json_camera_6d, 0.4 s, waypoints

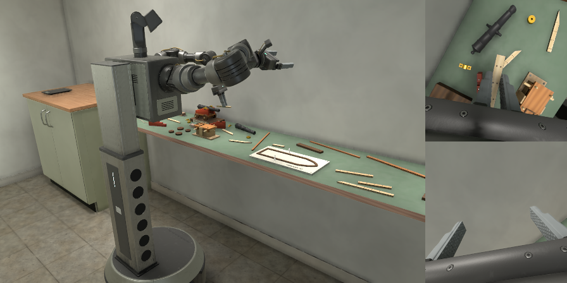R 312 -369 1532, 84 -14 53, 49 60 -63, 110. L 71 -222 2046, 32 93 19, -43 32 -84, 14. Base. Camera 651, -4 -94 -34
{"right": {"position": [0.312, -0.369, 1.532], "rotation": [0.229, -0.789, -0.570, 0.492, 0.599, -0.632], "gripper": 0.110}, "left": {"position": [0.071, -0.222, 2.046], "rotation": [0.842, -0.189, -0.505, -0.433, 0.320, -0.843], "gripper": 0.014}, "base": [0.000, 0.000, 0.000]}

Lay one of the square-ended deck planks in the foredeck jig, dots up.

{"right": {"position": [0.310, -0.369, 1.530], "rotation": [0.228, -0.790, -0.569, 0.492, 0.598, -0.633], "gripper": 0.110}, "left": {"position": [0.071, -0.222, 2.046], "rotation": [0.842, -0.190, -0.505, -0.433, 0.321, -0.843], "gripper": 0.010}, "base": [0.000, 0.000, -0.247]}
